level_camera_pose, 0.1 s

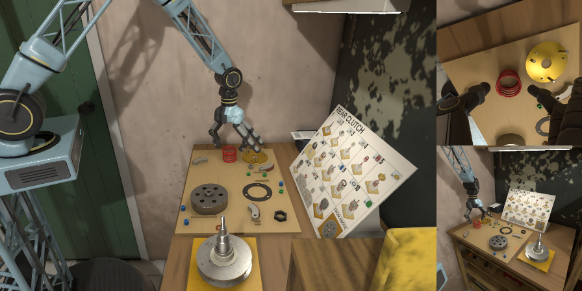R 30 492 955, 0 100 1, 94 0 -34, 77, tips 0 -51 176, 30 124 157, 0 49 178, -30 122 160. Camera 570, -2 46 89, 100 4 0
R507623489500600501594500466077t500500500i500500500m500500500r500500500

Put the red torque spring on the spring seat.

R507626489501600501594500466078r500504496
